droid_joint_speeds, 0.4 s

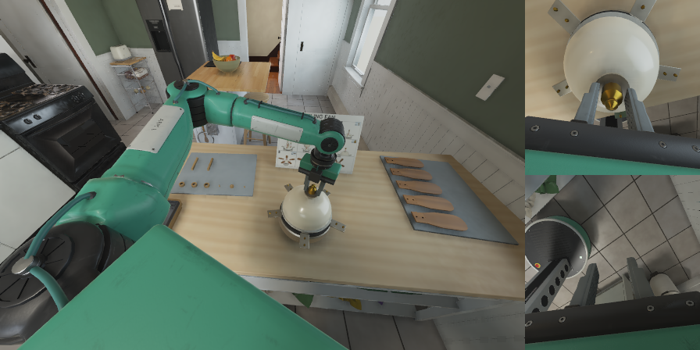R joints 92 122 -79 131 -83 100 10, 241 -564 301, 0 0 -100, -2 -100 0, 38. L joints 97 30 -100 106 94 -82 -107, 541 84 224, 0 0 -100, -3 -100 0, 34. Torso joints 745. Base. Head 30 45. Camera 124 39 679, 61 35 -71, 50 -87 0

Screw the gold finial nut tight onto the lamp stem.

[0.00, 0.00, 0.00, 0.00, 0.00, 0.00, 0.00, 0.66, 0.06, -0.01, -0.07, 0.00, 0.04, 0.06, 2.22, 0.69, -0.002, 0.000, 0.000, 0.000, 0.00, 0.00]
